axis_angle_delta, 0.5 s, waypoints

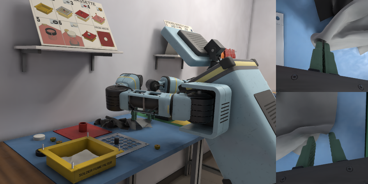R 567 -95 39, 0 -1 -100, 0 -100 1, 27. L 545 88 77, 0 -1 -100, 1 -100 1, 2. Base. Camera -293 997 410, 66 -74 -15, -74 -67 4

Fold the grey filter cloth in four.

right position: -1.5 3.7 0.7; rotation: -0.32 0.83 -0.45 0.1
left position: 0.0 0.0 0.0; gripper: 0.0
base: 0.0 0.0 0.0
